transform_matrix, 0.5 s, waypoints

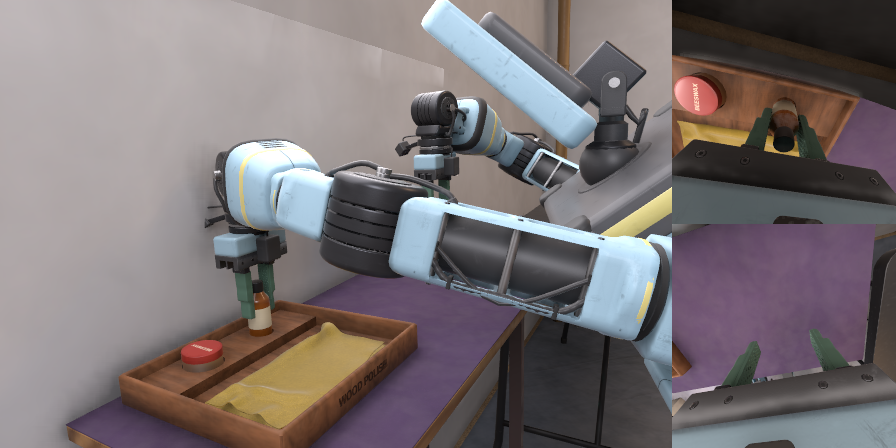R 437 -310 151, 0 0 -100, -25 -97 0, 70. L 664 63 67, -1 0 -100, -26 -97 1, 34. Base. Camera 289 733 327, 33 -93 -18, -94 -32 -6
right matrix: 0.967 -0.253 0.000 0.437 -0.253 -0.967 -0.001 -0.310 0.000 0.001 -1.000 0.151; gripper: 0.070
left matrix: 0.967 -0.255 -0.015 0.664 -0.256 -0.967 -0.002 0.063 -0.014 0.005 -1.000 0.067; gripper: 0.034
base: 0.000 0.000 0.000

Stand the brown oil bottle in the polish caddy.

right matrix: 0.967 -0.253 0.000 0.437 -0.253 -0.967 -0.001 -0.310 0.000 0.001 -1.000 0.152
left matrix: 0.967 -0.256 -0.015 0.664 -0.256 -0.967 -0.002 0.063 -0.014 0.005 -1.000 0.060; gripper: 0.000
